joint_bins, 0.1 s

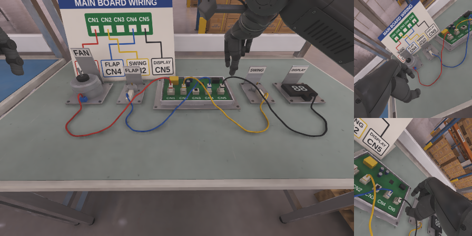R joints 125 31 -74 85 64 -95 46, 671 -160 130, 4 -14 -99, 100 0 4, 19, tips 15 23 124, 15 71 126, 6 43 74, -10 40 66, -22 40 59. L joints 142 61 -68 112 94 -107 51, 468 275 214, 0 0 -100, -100 0 0, 19, tips 15 -23 124, 15 -71 125, 6 -43 74, -10 -41 66, -22 -39 60. Torso joints 75. Base. Head 0 25. Camera 270 1 324, 69 0 -72, 0 -100 0

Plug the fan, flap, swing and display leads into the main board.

132 133 132 135 132 121 128 50 128 128 128 128 128 128 128 128 128 128 128 128 128 128 128 128 128 128 128 128 128 128 50 128 128 128 128 128 128 128 128 128 128 128 128 128 128 128 128 128 128 128 128 128
